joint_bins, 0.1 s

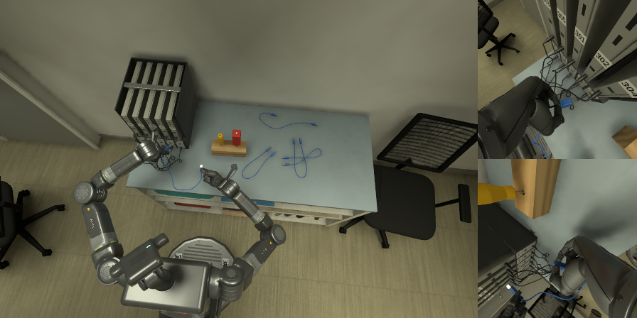R joints 53 34 -47 109 60 -54 153, 551 -4 105, 33 95 2, 33 -9 -94, 1, tips 20 35 105, 18 57 108, 6 45 63, -10 43 56, -22 42 51. L joints 100 35 -76 89 73 -101 139, 594 166 169, 22 -49 -85, -16 -87 46, 0, tips 18 -36 106, 19 -51 107, 7 -45 62, -10 -43 56, -22 -42 51. Torso joints 194. Base. Camera 153 -239 1354, 35 3 -93, 10 -99 1

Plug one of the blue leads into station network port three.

127 128 128 127 128 129 127 0 128 128 128 128 128 128 128 128 128 128 128 128 128 128 128 124 129 118 133 111 124 141 0 128 128 128 128 128 128 128 128 128 128 128 128 128 128 128 130 128 128 128
